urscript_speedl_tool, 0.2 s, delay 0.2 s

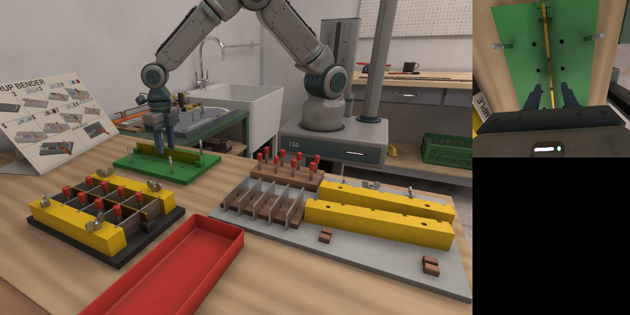R -235 310 805, 0 100 0, 47 0 88, 40. Base. Camera 371, -1 40 92, 100 3 0

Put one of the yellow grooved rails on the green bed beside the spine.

speedl(in_tool([-0.201, -0.029, -0.050, -0.01, -0.01, -0.02]), a=5)
rq_move(163)
set_base([0.000, 0.000, 0.00])
